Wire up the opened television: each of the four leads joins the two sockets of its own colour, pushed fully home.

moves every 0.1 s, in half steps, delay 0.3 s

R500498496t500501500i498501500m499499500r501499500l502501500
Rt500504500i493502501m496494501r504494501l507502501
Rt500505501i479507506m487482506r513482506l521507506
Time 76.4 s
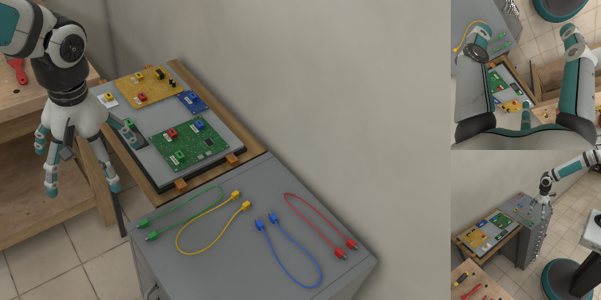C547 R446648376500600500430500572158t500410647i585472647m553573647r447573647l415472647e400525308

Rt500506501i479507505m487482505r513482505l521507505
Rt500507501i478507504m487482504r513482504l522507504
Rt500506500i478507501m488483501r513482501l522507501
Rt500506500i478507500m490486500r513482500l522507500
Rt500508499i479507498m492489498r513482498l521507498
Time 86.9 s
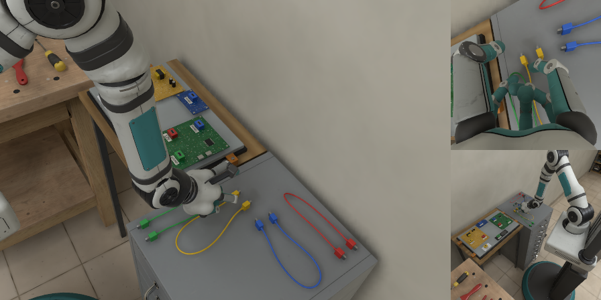C547 R512702396553572544458568440055t500435647i521493647m490486608r514481585l479493647e458557363

R519524515
R515518511
R508512507
R503504502
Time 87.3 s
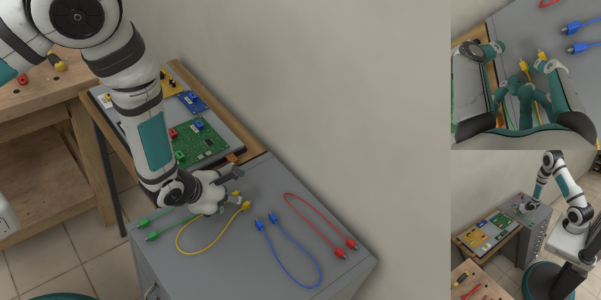C547 R516708400556572542455569443055t500435647i521493647m490486608r514481585l479493647e461564367

R500500500
hold
hold
hold
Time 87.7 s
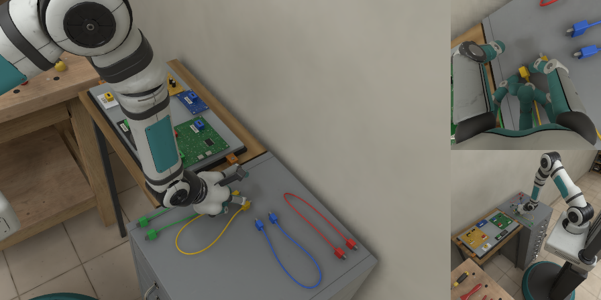C547 R518710401556571542455569443055t500435647i521493647m490486608r514481585l479493647e462566368

hold
Ri491503500l509503500
Ri487505496l513505496
Ri486505495l514505495
Ri484505492l516506491
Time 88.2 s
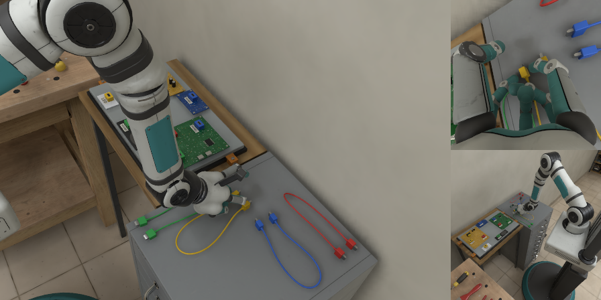C547 R518710401556571542455569443055t500435647i521493647m490486608r514481585l479493647e462566368

Ri484505490l516505490
Ri483504489l517504489
Ri484503490l516503490
Ri484502490l516502490
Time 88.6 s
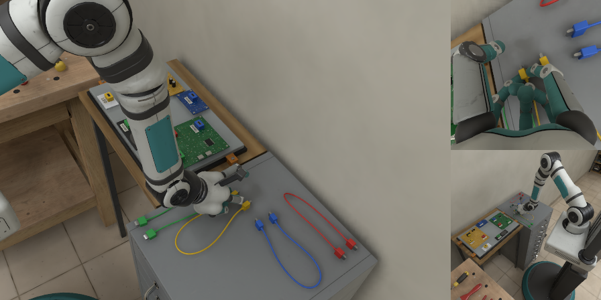C547 R518710401556571542455569443055t500435647i512497645m490486608r514481585l488498645e462566368

hold
hold
R498484499
R498464499501500498500
R495442504505496496500
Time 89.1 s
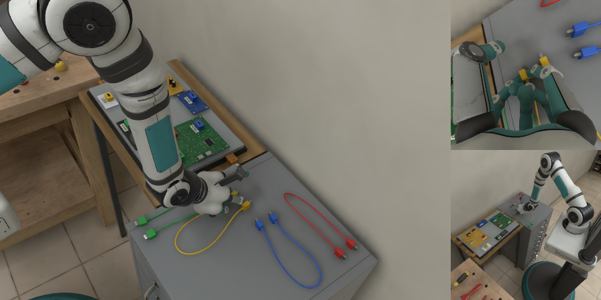C547 R518710401556571542455569443055t500435647i511498645m490486608r514481585l489498645e462566368

R495430509508488493500
R494416515513476494500
R493408517518464497500
R493414517517456498500
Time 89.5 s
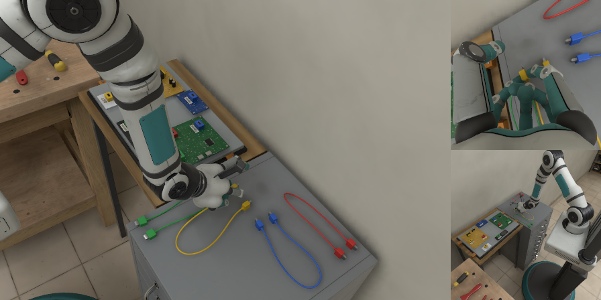C547 R517699403556568547459572443055t500435647i511499645m490486608r514481585l489499645e457558365

R494428515512452500500
R496436516506452501500
R497440514499450502500
R497442514493448501500
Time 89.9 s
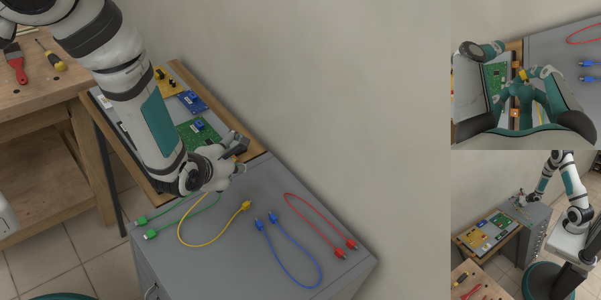C547 R515681407540561568478578442055t500435647i511499645m490486608r514481585l489499645e452549356

R497444514487446499500
R496444516477444496500
R495442518469444494500
R494440519461446492500
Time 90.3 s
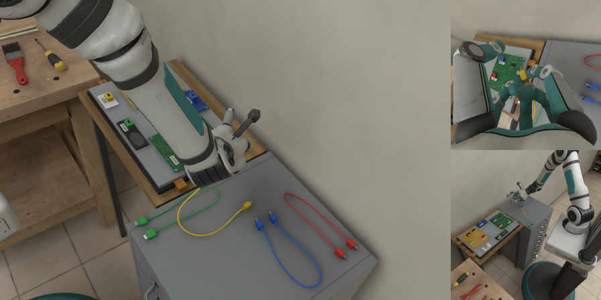C547 R514669411512565575502575434055t500435647i511499645m490486608r514481585l489499645e449545353

R491438520452448487500
R488434525446452481500
R485432531442456476500
R480426539444464473500
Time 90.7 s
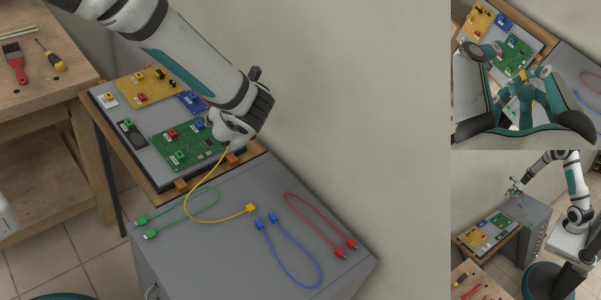C547 R512657414490584553536553423055t500435647i511499645m490486608r514481585l489499645e442540359

R472422549448472470500
R461422561465482473500
R452428572486494480500
R445442581500500488500
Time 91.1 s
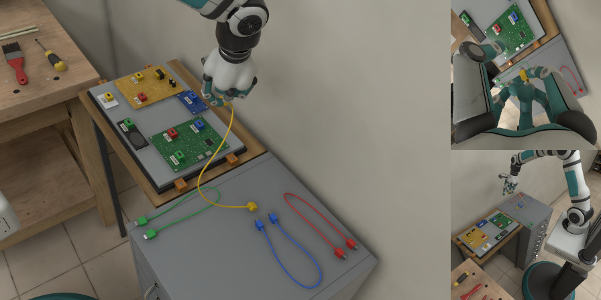C547 R509642422499599513563510423055t500435647i511499645m490486608r514481585l489499645e430534367

R439458587506502494500
R436474592508500498500
R433484593507496499500
R433490593506494501500
